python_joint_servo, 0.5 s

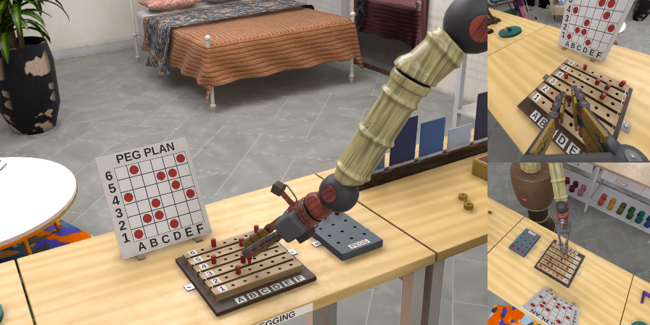R joints -49 18 56 76 -139 23 -25, 572 505 88, 66 36 -66, 48 -88 0, 11. Torso joints 291. Camera -404 1189 851, 75 -52 -41, -59 -81 -5
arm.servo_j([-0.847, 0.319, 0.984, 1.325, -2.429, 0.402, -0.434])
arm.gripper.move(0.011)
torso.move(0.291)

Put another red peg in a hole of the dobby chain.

arm.servo_j([-0.849, 0.345, 0.998, 1.300, -2.444, 0.413, -0.415])
arm.gripper.move(0.000)
